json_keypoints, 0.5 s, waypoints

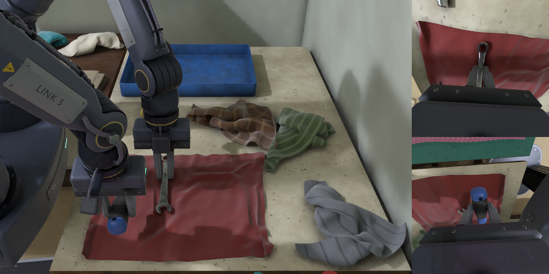R 308 -173 72, 2 20 -98, -100 9 -1, 33. L 390 -20 20, -1 -6 -100, 100 -10 0, 12. Base. Camera 398 -712 611, 9 80 -59, 99 -11 0
{"right": {"points": [305.1, -197.3, 189.6, 334.0, -175.6, 72.2, 281.5, -171.0, 71.9]}, "left": {"points": [390.5, -12.7, 139.7, 405.9, -21.9, 20.0, 373.8, -18.8, 19.9]}, "base": [0.0, 0.0, 0.000]}

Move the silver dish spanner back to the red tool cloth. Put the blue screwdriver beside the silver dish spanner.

{"right": {"points": [305.2, -195.5, 189.0, 330.3, -173.3, 71.6, 285.4, -169.4, 71.4]}, "left": {"points": [390.4, -11.4, 139.2, 403.7, -20.5, 19.5, 375.8, -17.9, 19.4]}}
